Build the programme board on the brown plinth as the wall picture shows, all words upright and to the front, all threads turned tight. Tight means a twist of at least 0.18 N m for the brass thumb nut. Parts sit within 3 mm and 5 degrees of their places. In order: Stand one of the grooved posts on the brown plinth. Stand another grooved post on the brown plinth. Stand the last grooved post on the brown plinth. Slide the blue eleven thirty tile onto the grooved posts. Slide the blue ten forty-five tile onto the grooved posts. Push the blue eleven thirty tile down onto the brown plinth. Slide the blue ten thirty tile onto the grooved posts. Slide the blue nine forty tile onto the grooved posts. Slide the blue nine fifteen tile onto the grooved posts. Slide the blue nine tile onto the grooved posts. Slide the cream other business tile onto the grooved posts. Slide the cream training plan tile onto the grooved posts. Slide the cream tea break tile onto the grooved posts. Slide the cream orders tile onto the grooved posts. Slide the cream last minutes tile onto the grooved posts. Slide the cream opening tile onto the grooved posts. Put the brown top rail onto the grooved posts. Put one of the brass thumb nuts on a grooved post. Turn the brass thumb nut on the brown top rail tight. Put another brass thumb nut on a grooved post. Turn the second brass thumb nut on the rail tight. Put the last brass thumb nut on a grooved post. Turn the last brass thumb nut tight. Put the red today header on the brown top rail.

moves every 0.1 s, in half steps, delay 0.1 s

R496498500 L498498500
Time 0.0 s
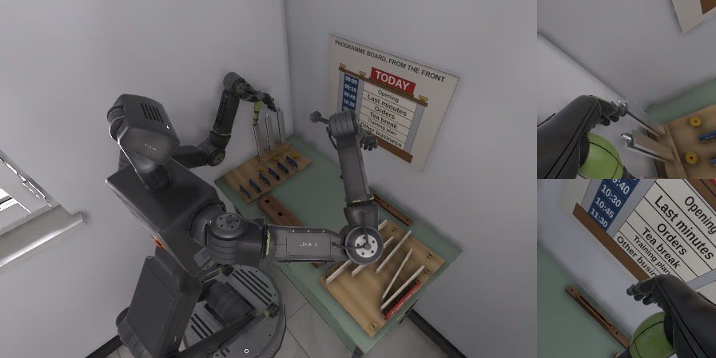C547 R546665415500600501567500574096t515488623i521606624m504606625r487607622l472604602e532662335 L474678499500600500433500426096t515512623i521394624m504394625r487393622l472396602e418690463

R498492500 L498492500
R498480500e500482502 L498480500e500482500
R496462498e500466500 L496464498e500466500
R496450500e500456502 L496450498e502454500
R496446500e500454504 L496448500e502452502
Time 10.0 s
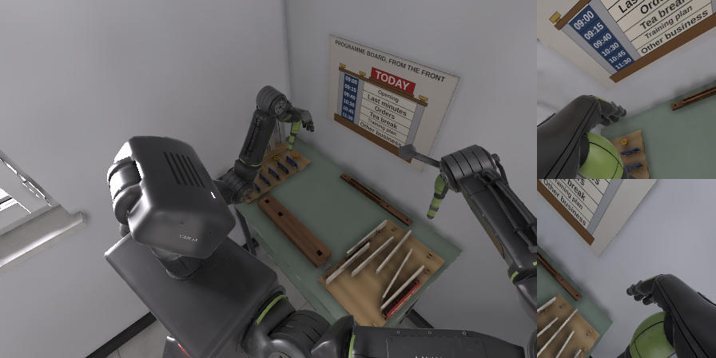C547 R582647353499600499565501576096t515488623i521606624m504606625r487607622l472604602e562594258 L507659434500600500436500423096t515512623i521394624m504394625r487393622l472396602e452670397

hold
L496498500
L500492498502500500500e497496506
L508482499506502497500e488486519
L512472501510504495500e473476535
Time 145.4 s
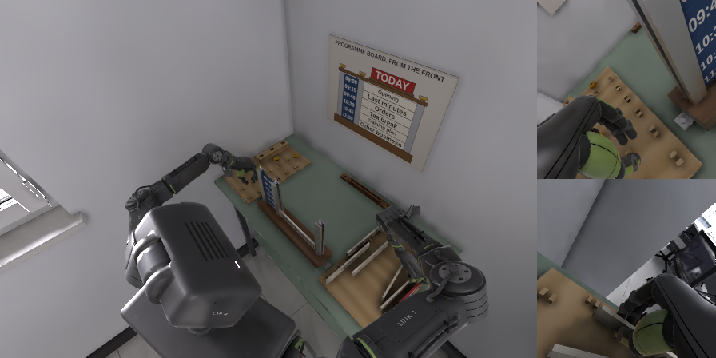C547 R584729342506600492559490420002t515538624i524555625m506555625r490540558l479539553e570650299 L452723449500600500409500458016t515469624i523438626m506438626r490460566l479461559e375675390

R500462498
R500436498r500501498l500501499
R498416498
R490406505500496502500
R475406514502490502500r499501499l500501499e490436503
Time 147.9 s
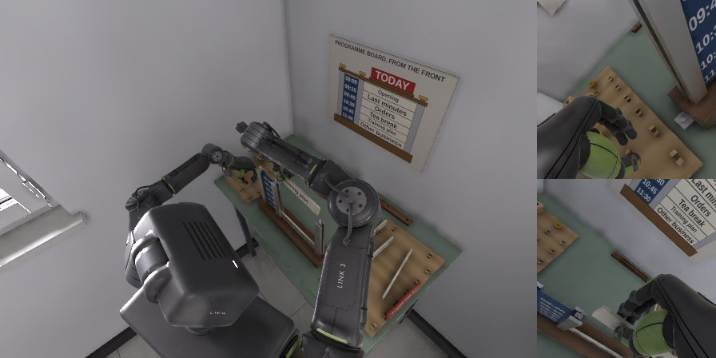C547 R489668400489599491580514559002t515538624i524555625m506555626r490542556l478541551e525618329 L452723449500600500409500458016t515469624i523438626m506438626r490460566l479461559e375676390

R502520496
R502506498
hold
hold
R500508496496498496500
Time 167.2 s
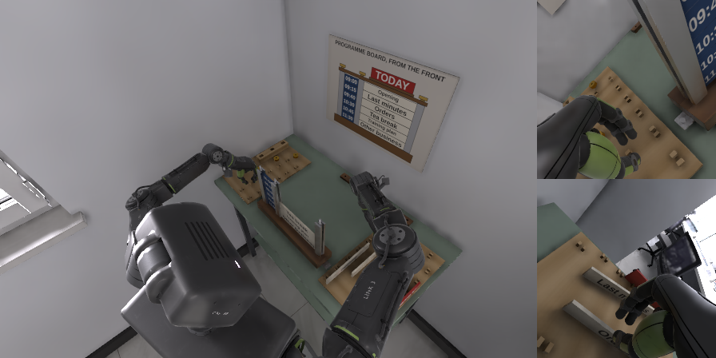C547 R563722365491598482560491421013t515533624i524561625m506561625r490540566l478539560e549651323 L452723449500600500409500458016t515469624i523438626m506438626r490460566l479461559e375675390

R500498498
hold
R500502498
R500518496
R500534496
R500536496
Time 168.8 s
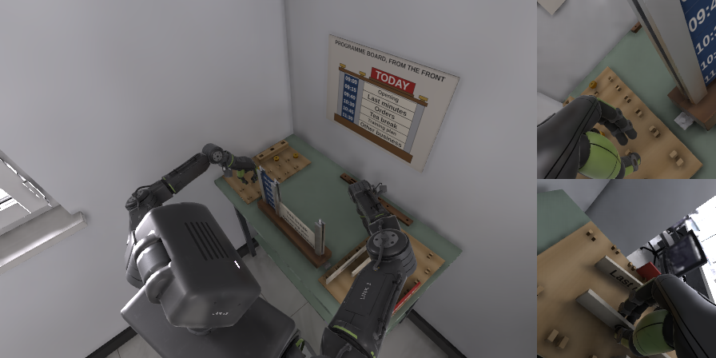C547 R563731365491598482560491421003t515536625i524555626m506555626r490540566l478539560e547657324 L452723449500600500409500458016t515469624i523438626m506438626r490460566l479461559e375675390

Rt501508497i499498498m500499498r500500498l501500498
Rt501513495i499497498m500497498r500500497
Ri499495498m500496498r500500497l501500497
Rr500500497
Rt501510497m499494497r500500497l501500497
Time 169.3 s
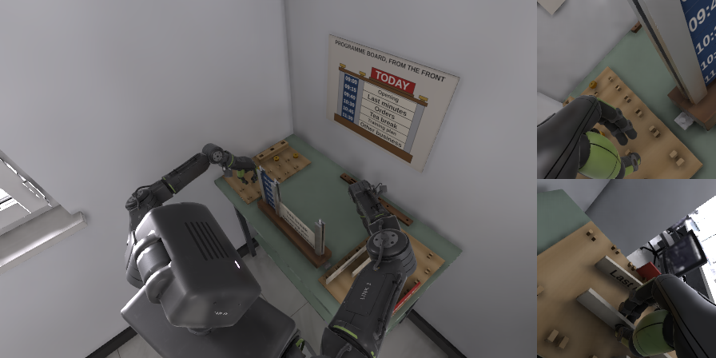C547 R563731365491598482560491421002t515539624i524556625m507556625r490540563l479539557e547657324 L452723449500600500409500458016t515469624i523438626m506438626r490460566l479461559e375675390

Rr500500497
Rr500500497l500500498
R500496498m500495498r500500497l500500498
R500482498
R500464498r500501498l500501498e502470500
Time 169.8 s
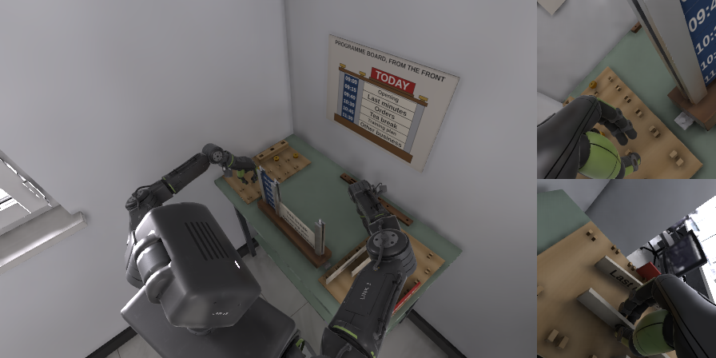C547 R563729366491598482561491421002t515539624i524556625m506556625r491540558l479539553e548656324 L452723449500600500409500458016t515469624i523438626m506438626r490460566l479461559e375675390

R500442496e510460495
R498422496500498500500e513452493
R484406504502490500500r499501499l500501499e509438491
R467396509502478502500
R451398513502462504500
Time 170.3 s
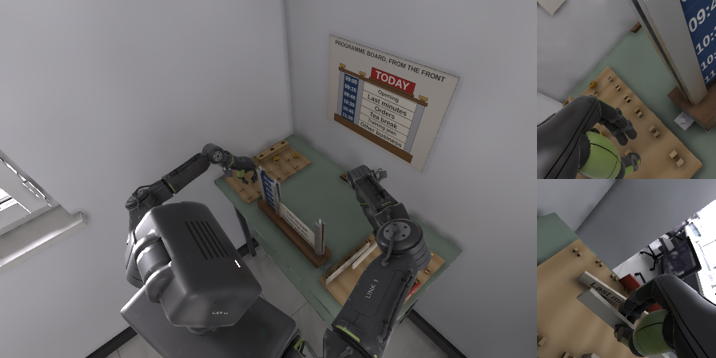C547 R559708367493598482567492426002t515539624i524556625m506556625r490541557l478541552e551641321 L452723449500600499409500458016t515469624i523438626m506438626r490460566l479461559e375676390

R440404520505450506500r500502499l500501499
R432414523505444508500e478420496
R430424525503442508500e468422499
R426430527503440508500
R422434528503440510500
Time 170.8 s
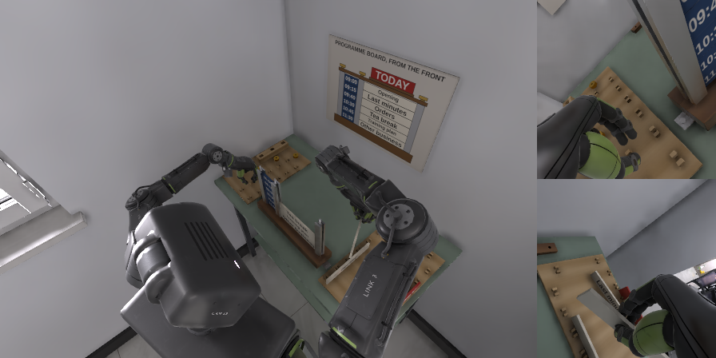C547 R541686374496598483595499470002t515539624i524556625m506556625r490543556l478542551e546621320 L452723449500600500409500458016t515469624i523438626m506438626r490460566l479461559e375675390

R421436530503442510500
R419440532501442510500
R415446533499442508500e461470510
R413450535499442508500e461478512
R411456537499442510500e468500519
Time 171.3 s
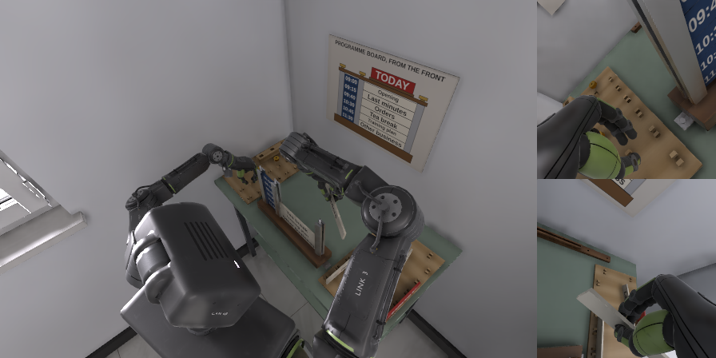C547 R516669384498598481595508530002t515539624i524556625m506556625r490543556l478542551e537613321 L452723449500600500409500458016t515469624i523438626m506438626r490460566l479461559e375675390

R411464537497444508500e464510524
R411478535497452506500e451508529
R413492533499464506500e445508530
R434512525500480504500e454512525
R461528514500490502500e472520521
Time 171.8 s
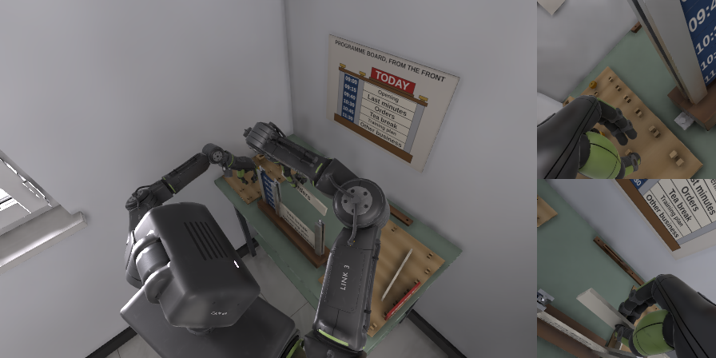C547 R495667393500598478580513559002t515539624i524556625m506556625r490543556l478542551e525615328 L452723449500600500409500458016t515469624i523438626m506438626r490460566l479461559e375675390

R484536504e494532517
R498534498e505536514
R502520498e505526508
hold
R500498496
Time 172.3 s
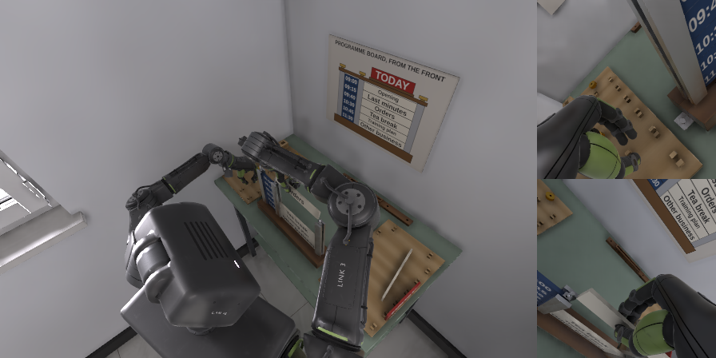C547 R493674394500598478579514560002t515539624i524556625m506556625r490543556l478542551e525621331 L452723449500600500409500458016t515469624i523438626m506438626r490460566l479461559e375676390

hold
hold
R502504496498500498500
R500510496496500496500
R498514498494500497500
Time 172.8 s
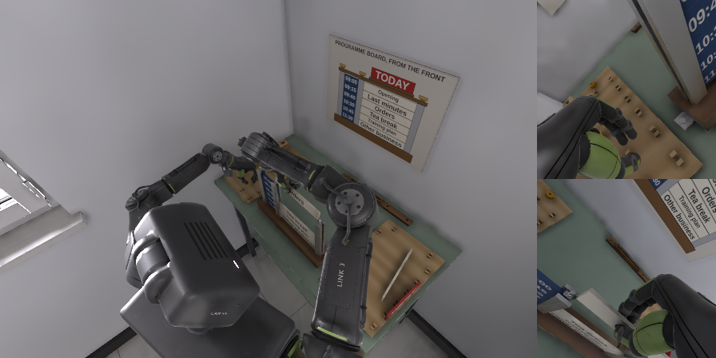C547 R493675393501597476579514560002t515539624i524556625m506556625r490543556l478542551e524622331 L452723449500600500409500458016t515469624i523438626m506438626r490460566l479461559e375676390

R498512498494500499500
R500510496496500498500
R502508496
R502504500
R500500502500502502500
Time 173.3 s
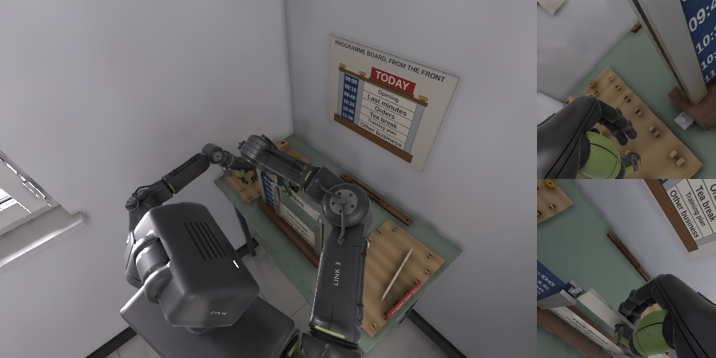C547 R493678394502596473579515560002t515539624i524556625m506556625r490543556l478542551e523624332 L452723449500600500409500458016t515469624i523438626m506438626r490460566l479461559e375676390

R500500502
R502500498502500502500
R502500496504498500500
R502500496506498495500
R499500494509498489500e498504502
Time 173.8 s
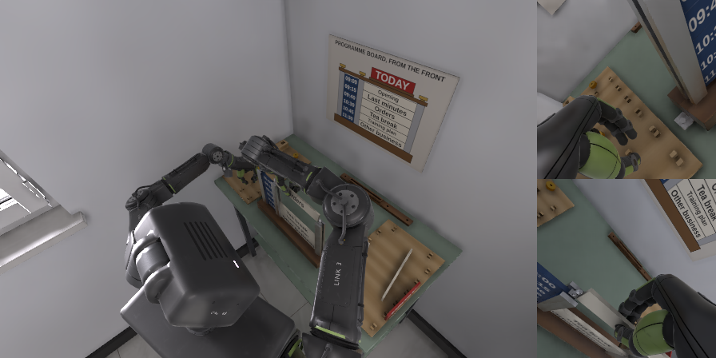C547 R493679394503597475579513560002t515539624i524556625m506556625r490543556l478542551e523624332 L452723449500600500409500458016t515469624i523438626m506438626r490460566l479461559e375676390

R495502492515500484500e496510504
R493504491516500480500e490506505
R493508489514500481500
R495510492509500487500
R497512494505500493500e493514507
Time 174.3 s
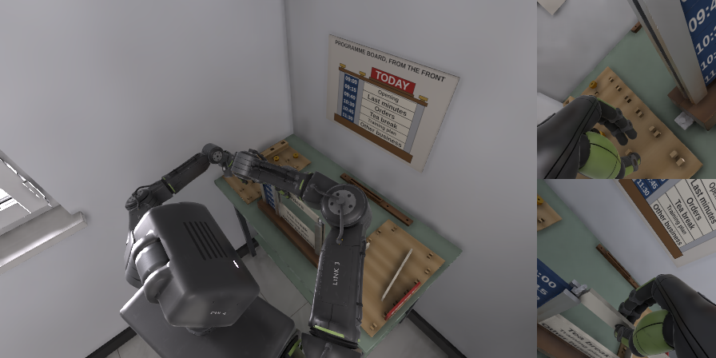C547 R492681393518598487579493561002t515539624i524556625m506556625r490543556l478542551e522625333 L452723449500600500409500458016t515469624i523438626m506438626r490460566l479461559e375675390

Re497516506
hold
hold
hold
hold
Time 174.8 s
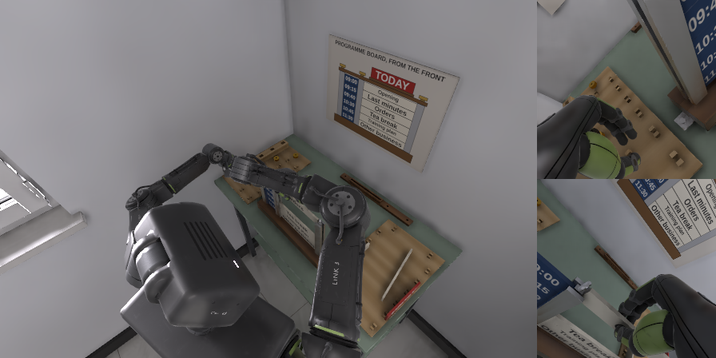C547 R492682393519598488579492560002t515539624i524556625m506556625r490543556l478542551e522627334 L452723449500600500409500458016t515469624i523438626m506438626r490460566l479461559e375675390

R500510498
R500526498e499528508
R500546496498500500500e501550512
R502562496e503562512
R502562498e501560510
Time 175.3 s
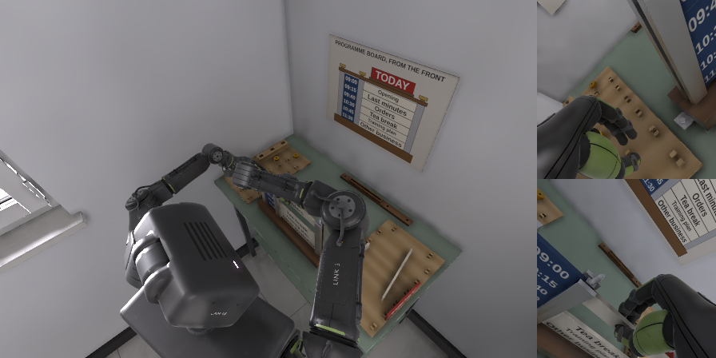C547 R492692393518597487579493561002t515539624i524556625m506556625r490543556l478542551e523636335 L452723449500600500409500458016t515469624i523438626m506438626r490460566l479461559e375676390

R502552498i499496499m499494497e501550506
R500536496e496532504
R500520496e498526502
R500508496
hold
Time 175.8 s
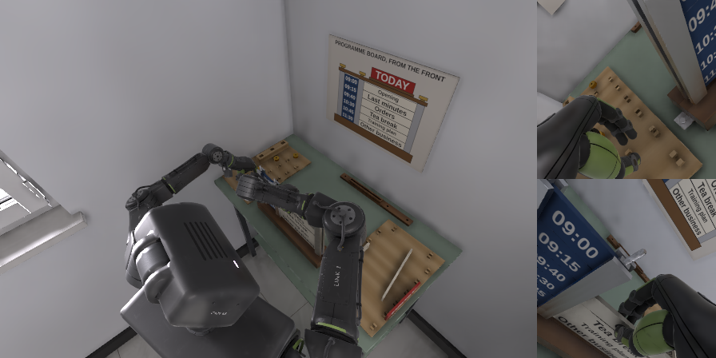C547 R492701393518597487579493561002t515539624i524556625m506556625r490543556l478542551e524645336 L452722449500600500409500458016t515469624i523438626m506438626r490460566l479461559e375675390

R502498498
hold
hold
hold
Rt500505498i500498499m500497498
Rt500499500i500499500m500499500
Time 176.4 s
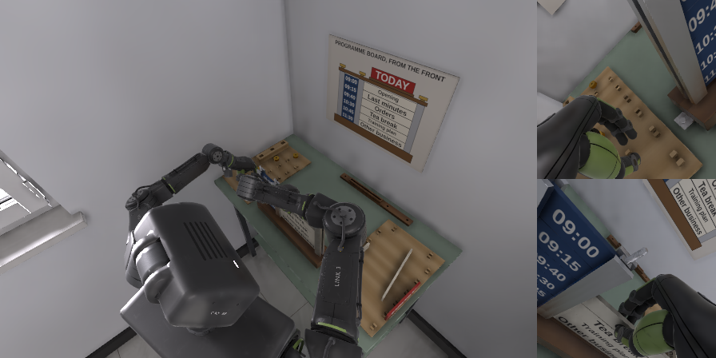C547 R492701393518597487579493561002t515539624i524556625m506556625r490543556l478542551e524645336 L452723449500600500409500458016t515469624i523438626m506438626r490460566l479461559e375676390

Rt500498500i500502500m500502500
Rt500496500i500505500m500505500
Rt500495500i500507500m500507500r500499502l500499501
Rt500495500i500505500m500505500r500497503l501497503
Ri500502500r500498506l500499504
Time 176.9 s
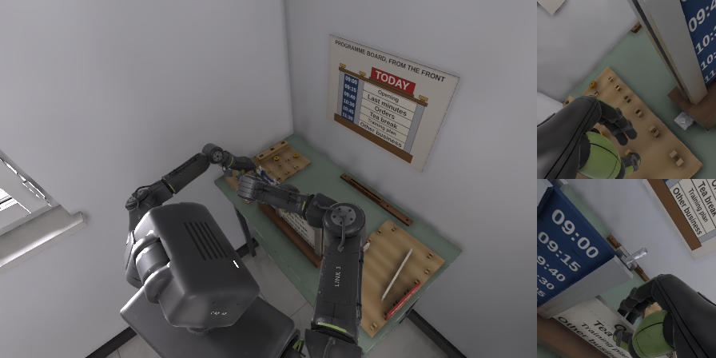C547 R492701393518597487579493561015t515533624i524562625m506562625r490541558l478541552e524645336 L452723449500600500409500458016t515469624i523438626m506438626r490460566l479461559e375676390

Rr500499504l500499503
R500488496l501499505
R500472496m501500500r500500502
R506456495l501500504
R517444492r500500502l500500502
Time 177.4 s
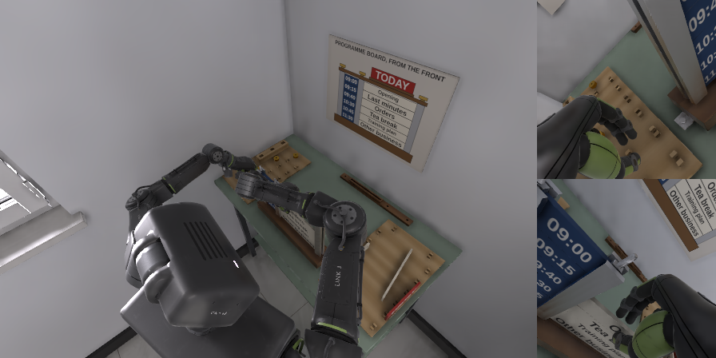C547 R493696393518597487579493561016t515531624i524562625m506563625r490540563l479539558e524642336 L452723449500600500409500458016t515469624i523438626m506438626r490460566l479461559e375676390

R540446482500502500500r500500502
R571458465500506500500r500500502e562472472
R596470452502518502500t500503500i500499500m500499500r500500502e580482460
R611478443506534501500t501507498i499497499m499497499r500500499l500500498e578468452
R614486434506546501500t500502500i500499500m500499500r500500501l501500500e567444445
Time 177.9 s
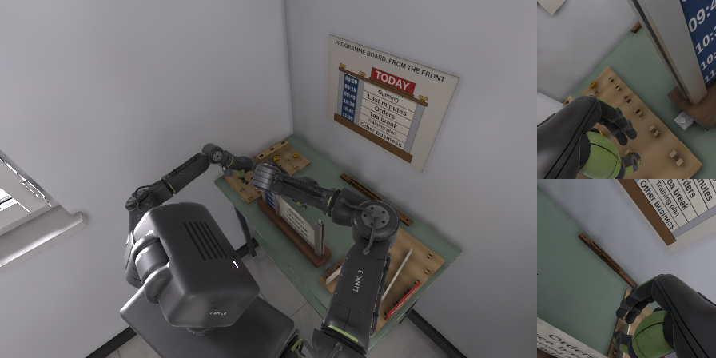C547 R513686384516598487587492549012t515534624i524561625m506562625r490540565l479539559e542635327 L452723449500600500409500458016t515469624i523438626m506438626r490460566l479461559e375676390

R614488430508554501500t500505498i500497499m500498499r500500499l500500499e554428440
R612492429508560501500t500499500i500501500m500501500r500500501l500500501e542426440
R611498427508560501500t500497501m500500501e532428439
R611504425508560501500i500501501e528440439
R611512425510560499500e534472442
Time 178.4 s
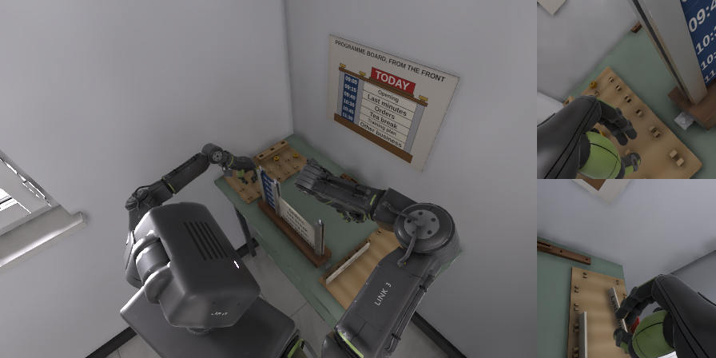C547 R543686365508599489600492496013t515534624i523561625m506561625r490540566l479539559e554616309 L452723449500600500409500458016t515469624i523438626m506438626r490460566l479461559e375675390

R605526425510560497500e545508449
R599546426508560495500e546530459
R586568435506558495500
R569590447506554495500
R547600463506542495500
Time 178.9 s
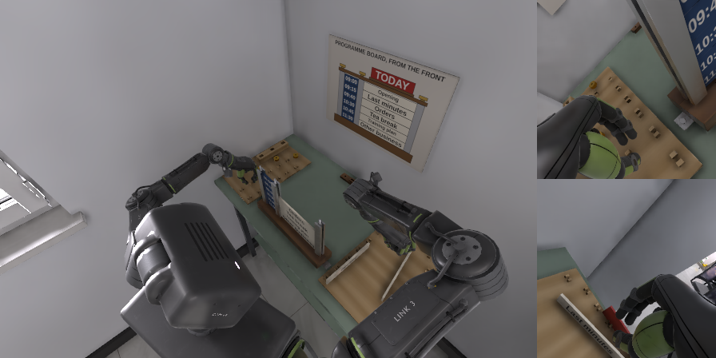C547 R568701347506600493582491444013t515533624i523561626m506561625r490540566l479539559e566625299 L452722449500600500409500458016t515469624i523438626m506438626r490460566l479461559e375675390

R526602477504526496500
R513586487502512498500
R503562494500504498500
R500534498
R500512498
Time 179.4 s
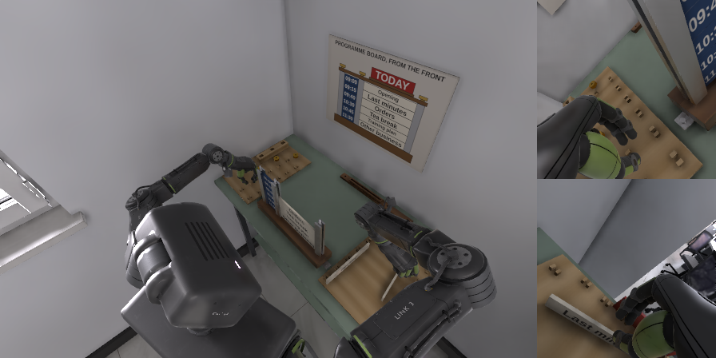C547 R572721344507600493574490434013t515533624i523561626m506561625r490540566l479539559e567638302 L452723449500600500409500458016t515469624i523438626m506438626r490460566l479461559e375675390

hold
hold
hold
R500518500
R500536500
R500540498
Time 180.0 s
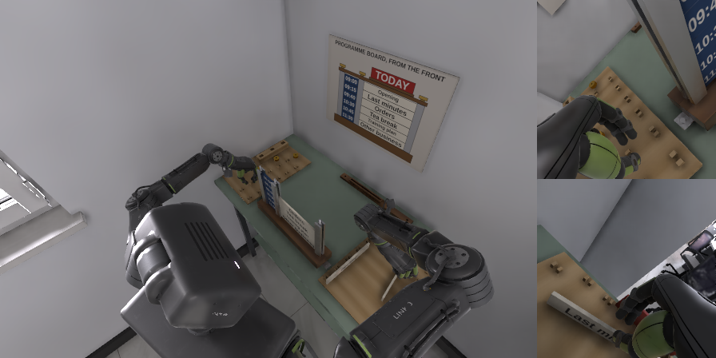C547 R572726345507600493574490434013t515533624i523561626m506561625r490540566l479539559e567640303 L452723449500600500409500458016t515469624i523438626m506438626r490460566l479461559e375675390

R502530498
R500516498
hold
hold
Rt500505500i500495500m500495500
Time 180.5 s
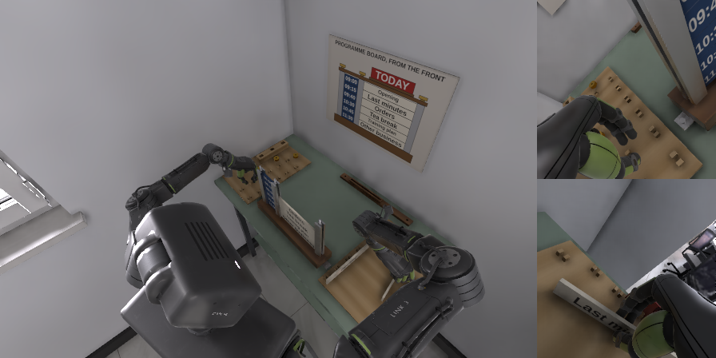C547 R572730345507600493574490434013t515533624i523561626m506561625r490540566l479539559e567643304 L452722449500600500409500458016t515469624i523438626m506438626r490460566l479461559e375675390

hold
Rt500505500i500494500m500494500
Rt500505500i500494500m500494500
Rt500501500m500499500
Rt500505498i499498498m500498498
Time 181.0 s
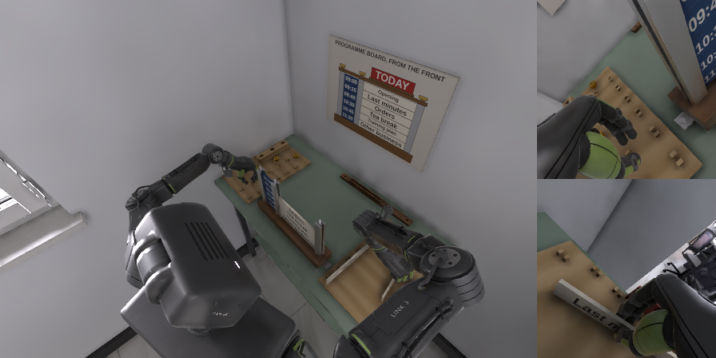C547 R572730345507600493574490434004t515536625i524554626m507555626r490540566l479539559e567643304 L452723449500600500409500458016t515469624i523438626m506438626r490460566l479461559e375675390

Rt501511496i499497498m499497497r500500497l500501498
Rt501514495i499496497m499495497l501500497
Rt501512496r500500497l501501497
Ri499494498m500494498r500500497l501501498
Rr500500497l500500498
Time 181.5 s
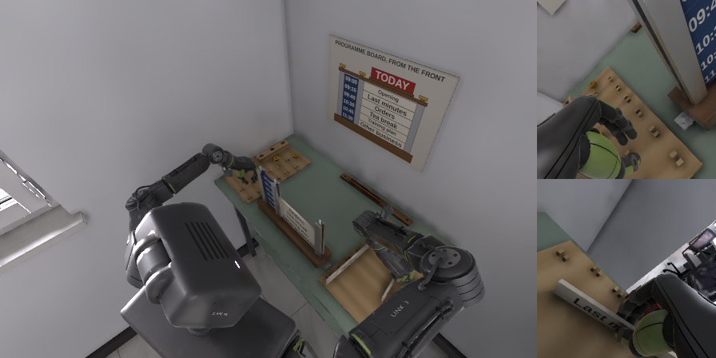C547 R572730345507600493574490434002t515538624i524555625m506555625r490540562l479540556e567643304 L452723449500600500409500458016t515469624i523438626m506438626r490460566l479461559e375675390

Rr500500497l500500498
hold
R502496498r500501497l500501498
R502482498
R500462498
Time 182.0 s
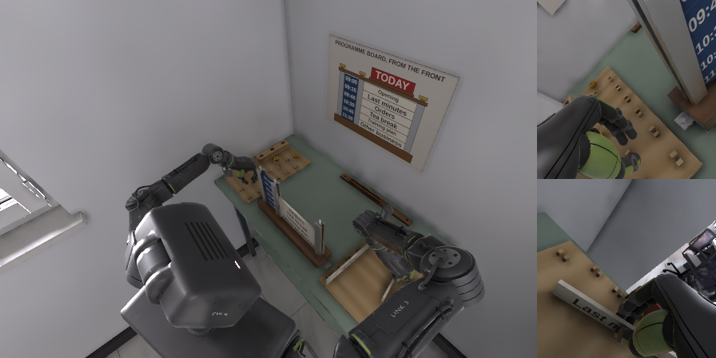C547 R572728345507600493574490434002t515538624i524554625m506555626r490541558l479541553e567643303 L452723449500600500409500458016t515469624i523438626m506438626r490460566l479461559e375675390

R498440498t502512496r499501498l500501498
R492422501500498500500e499452490
R471410515500490500500e488444501
R447404529498480498500r500502499e476444516
R428408539495464494500e463444530
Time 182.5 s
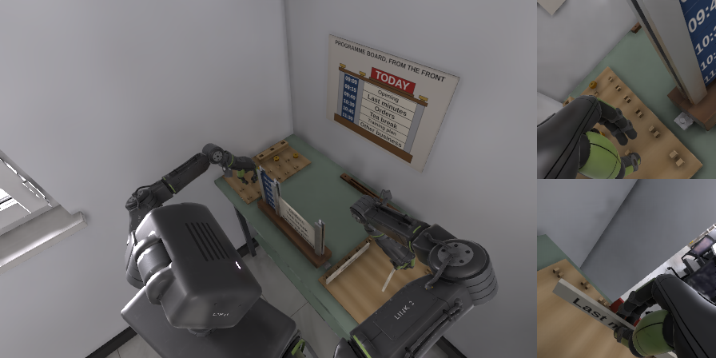C547 R566708348508599494579490440002t515538624i524554625m506555626r490542556l478542551e565630303 L452723449500600500409500458016t515469624i523438626m506438626r490460566l479461559e375676390

R414416547495448492500
R407424551495440490500
R403428554497438490500e431434539
R401434554499440490500e425430534
R399436552499440490500e432446527
